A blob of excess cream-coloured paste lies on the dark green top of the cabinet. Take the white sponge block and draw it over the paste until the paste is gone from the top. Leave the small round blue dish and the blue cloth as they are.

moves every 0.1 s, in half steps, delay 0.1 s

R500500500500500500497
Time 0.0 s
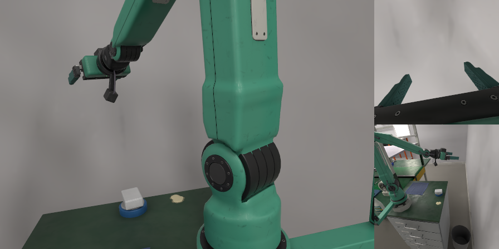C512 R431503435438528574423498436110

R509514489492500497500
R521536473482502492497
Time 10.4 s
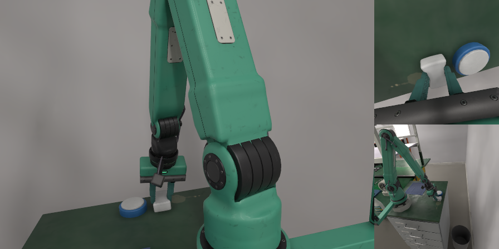C512 R475585405484595528402489481032

R507482505500504500500
R519466510500508500500
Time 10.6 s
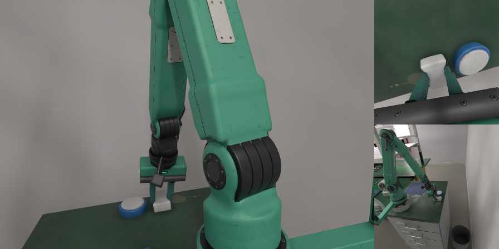C512 R475584405484595528402489482032

R544468520500518500500
R566482529500526500500
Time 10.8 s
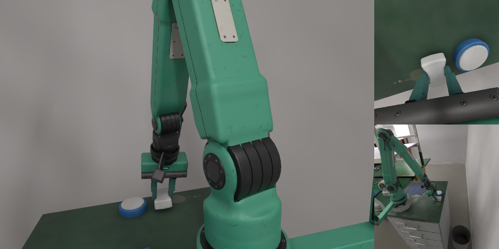C512 R478581407485595529402489485032

R583496536500532500500
R591500539499534499500
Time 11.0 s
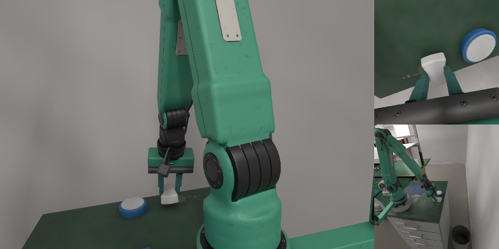C512 R484580410488595530401489494032

R593502541500534500500
R593502541500534500500
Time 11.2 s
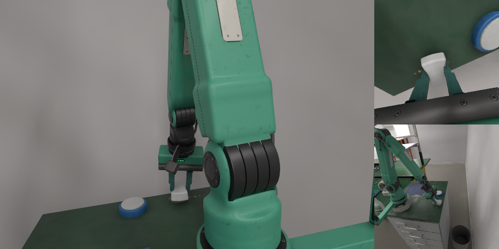C512 R490580412490595530401489502032

R587508538500530500500
R576514531500526500500
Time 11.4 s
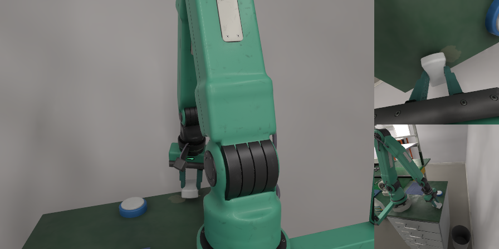C512 R499581416494595531402489514032

R551522521
R528526510
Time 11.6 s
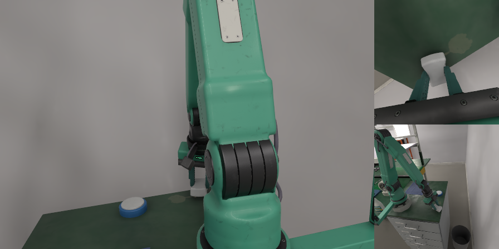C512 R503582418496595531402489519032

R501520501500500500500
R485510498500494500500
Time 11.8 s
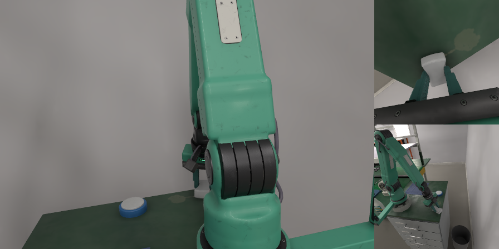C512 R505584419496595531403489521032

R473504494500490500500
R466502492500488500500
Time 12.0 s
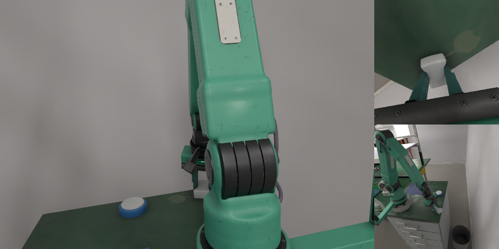C512 R503584418496595531402489518032

R464502492500488500500
R462502491500488500500
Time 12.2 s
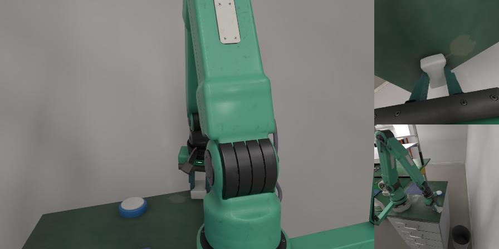C512 R501584418495595531402489516032

R462502491500488500500
R462502491500488500500
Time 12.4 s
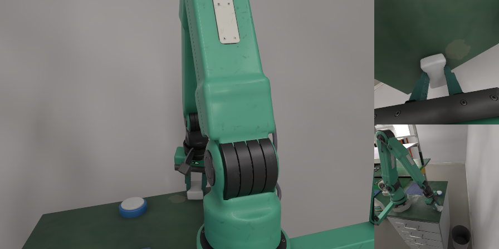C512 R498584417493595531401489512032

R462502491500488500500
R465502491500488500500
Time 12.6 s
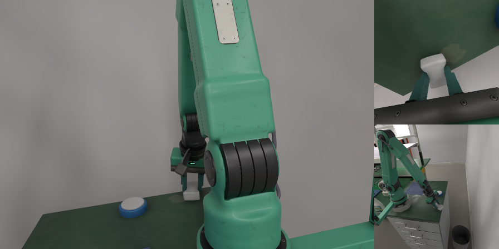C512 R496584417493595531401489509032

R473502494
hold
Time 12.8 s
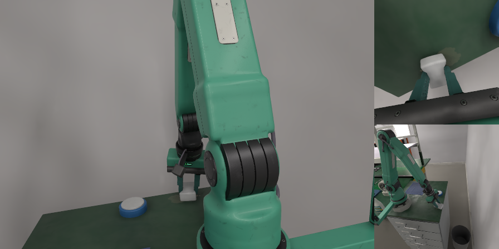C512 R493584416492595531401489505032

hold
hold
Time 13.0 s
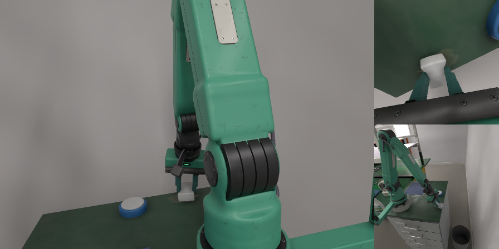C512 R492584416491595531401489505032

hold
R497478497
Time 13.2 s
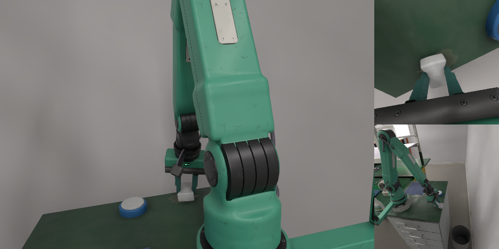C512 R492584416491595531401489505032

R495454497
R486436494500496500500
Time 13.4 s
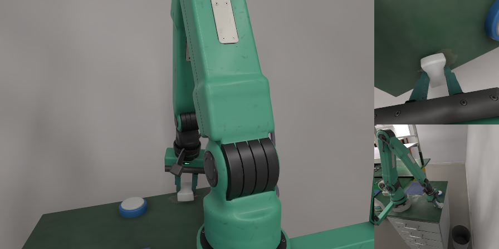C512 R492581416491595531401489505032

R472434490500490500500
R447452477500480500500
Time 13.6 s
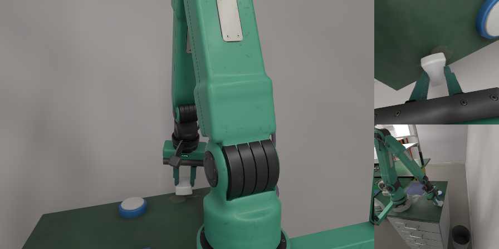C512 R490576415491595531401489503032

R424474469500472500500
R409492461500466500500
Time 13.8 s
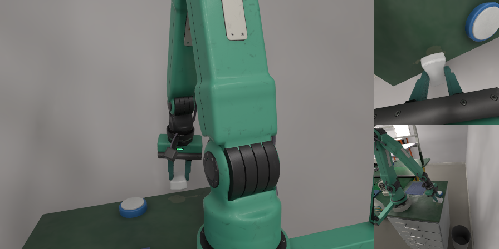C512 R485573413488595530401489495032

R403500458500464500500
R399502456500464500500
